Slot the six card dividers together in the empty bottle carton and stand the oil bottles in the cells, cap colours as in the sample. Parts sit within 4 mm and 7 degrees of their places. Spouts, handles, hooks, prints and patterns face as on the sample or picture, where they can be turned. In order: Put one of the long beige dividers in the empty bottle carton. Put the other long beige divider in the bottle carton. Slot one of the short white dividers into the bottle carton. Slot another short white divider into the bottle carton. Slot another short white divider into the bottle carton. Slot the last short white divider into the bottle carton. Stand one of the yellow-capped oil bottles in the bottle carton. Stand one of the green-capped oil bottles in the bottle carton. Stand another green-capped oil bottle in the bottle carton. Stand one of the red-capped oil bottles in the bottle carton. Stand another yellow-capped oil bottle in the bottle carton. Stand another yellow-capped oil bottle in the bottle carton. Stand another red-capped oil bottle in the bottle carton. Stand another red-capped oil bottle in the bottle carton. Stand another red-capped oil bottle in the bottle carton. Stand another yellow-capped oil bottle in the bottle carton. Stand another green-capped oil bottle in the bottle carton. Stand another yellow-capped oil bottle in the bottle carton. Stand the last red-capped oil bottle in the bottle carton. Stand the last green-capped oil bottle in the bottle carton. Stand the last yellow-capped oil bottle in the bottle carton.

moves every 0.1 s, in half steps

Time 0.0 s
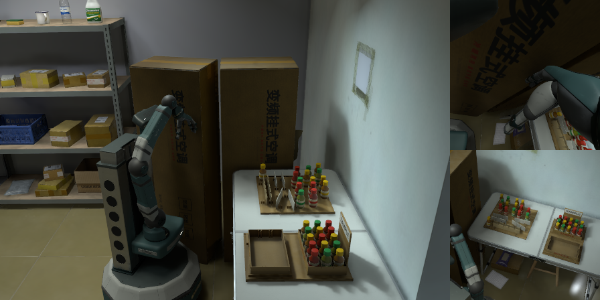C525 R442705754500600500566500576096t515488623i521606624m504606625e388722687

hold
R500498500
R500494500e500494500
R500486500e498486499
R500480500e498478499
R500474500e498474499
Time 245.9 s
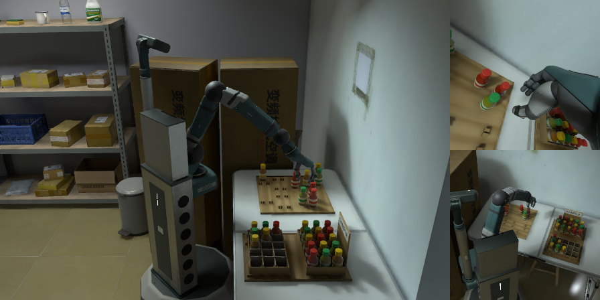C525 R587727658500600500596500472037t515521624i521573625m504573625e487628684

R567516590500480500500
R560524585501482498500
R550534569501486498500
R533542548501492498500
R518540528500496500500
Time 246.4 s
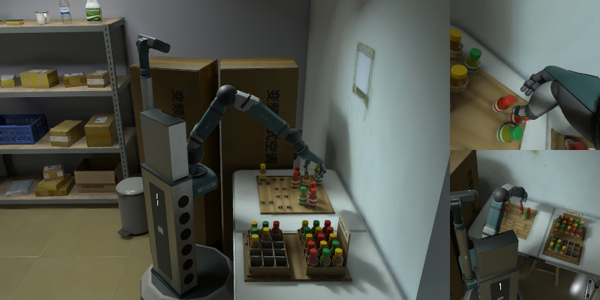C525 R602735679500600500599500489037t515521624i521573625m504573625e500634688

R508528512
R502518505
hold
hold
hold
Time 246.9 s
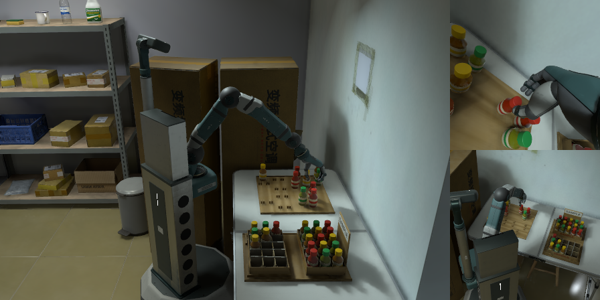C525 R603739681500600500599500490037t515521624i521573625m504573625e502636688

R500508500500500500500
R500516500
R500522500
R500524500
R500520500
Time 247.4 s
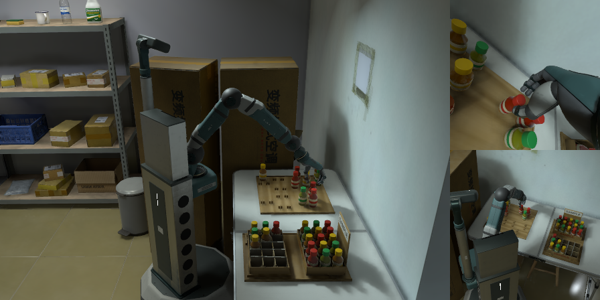C525 R603743681500600500599500490037t515521624i521573625m504573625e504637688

R500514500
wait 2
R500500500
hold
Rt500506500i500495500m500495500
hold
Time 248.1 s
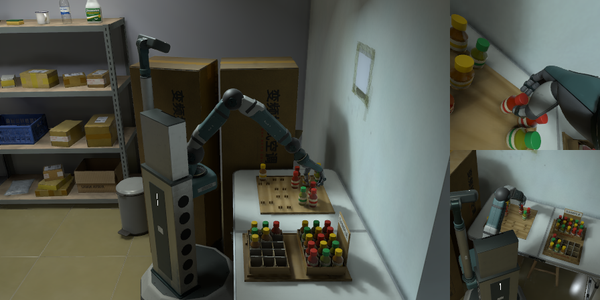C525 R603745681500600500599500490036t515522624i521572625m504572625e505638688

Ri500495500m500495500
Rt500504500i500495500m500495500
Rt500504500i500495500m500495500
Rt500504500i500495500m500495500
Rt500504500i500495500m500495500
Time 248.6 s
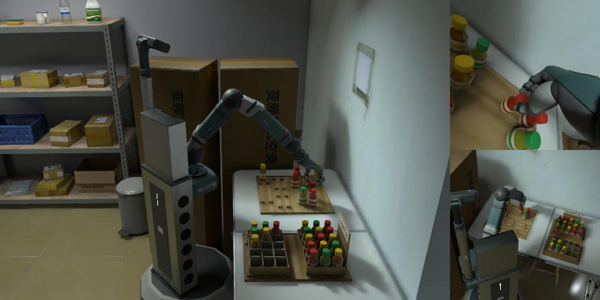C525 R603745681500600500599500490021t515528625i521565626m504565626e505638688

Rt500502499i500498499m500499499
Rt500506498i500497499m500499499
Rt501510497i499495498m500498499
R500498500t501511497i499494498m500497499
R500488500i499493498
R500472500m500496498
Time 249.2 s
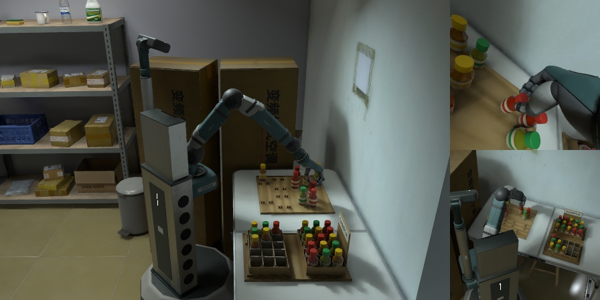C525 R603744681500600500599500490019t515530624i521564625m504564625e505638688

R500446500
R498424499
R496412494500502500500
R491414485500504500500
R484430473500506500500
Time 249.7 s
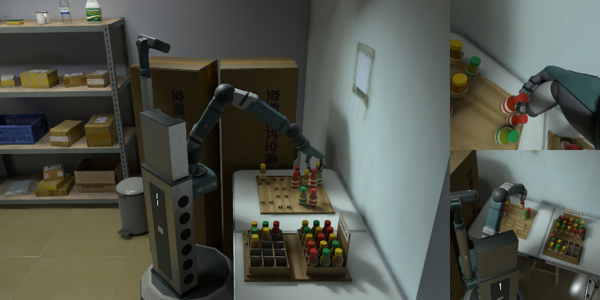C525 R602725680500600500599500488019t515530624i521564625m504563625e495632688

R475450458500508500500
R465472438500514500500
R455486420500518500500
R448496411500518500500
R446500407499520502500
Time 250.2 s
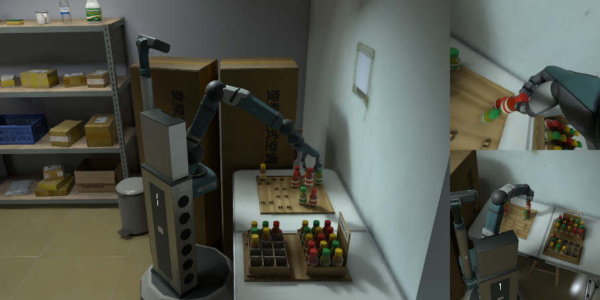C525 R592717662501600500597499475019t515530624i521564625m504563625e486627685

R445500404499522502500
R443498404500522500500
R443500404500522500500
R444500402499522502500
R444500402499522502500
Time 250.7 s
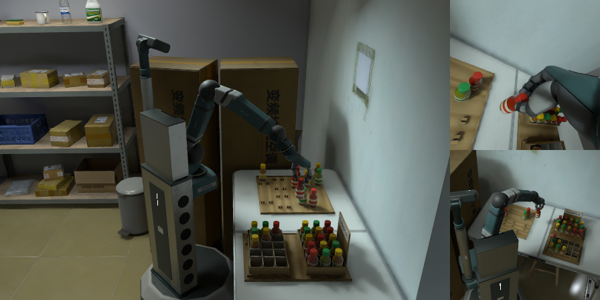C525 R578718637500600501589500455019t515530624i521564625m504563625e479626681

R444498402498522499500
R444498402498522499500
R442500401500522500500
R442500401499524502500
R441500403500522500500
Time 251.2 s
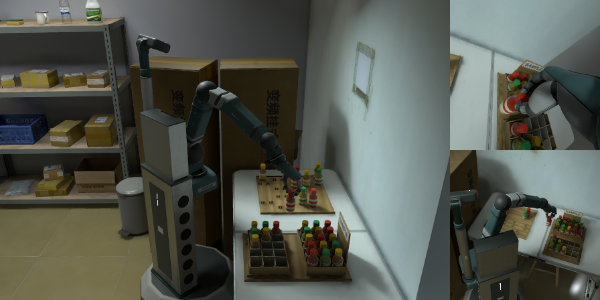C525 R564717614500600500579500439019t515530624i521564625m504563625e476626676

R443500404500522500500t500510497m500497499
R444500406500520500500
R450502418499518502500
R457504430498514499500
R468514450498510499500
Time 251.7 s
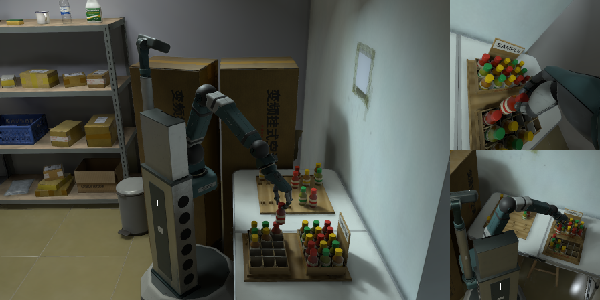C525 R550718589500600500565500424019t515530624i521564625m504564625e476628669

R479528469500506500500
R490542484
R496550494
R498540499
R497524501
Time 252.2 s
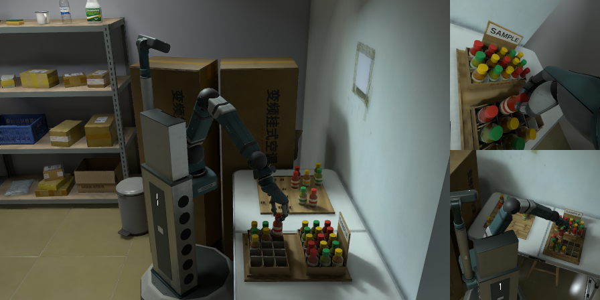C525 R548729584500600500563500422019t515530624i521564625m504564625e479630663

R500510500
R500502500
R500500500500500500500
hold
hold
R500504500498500499500
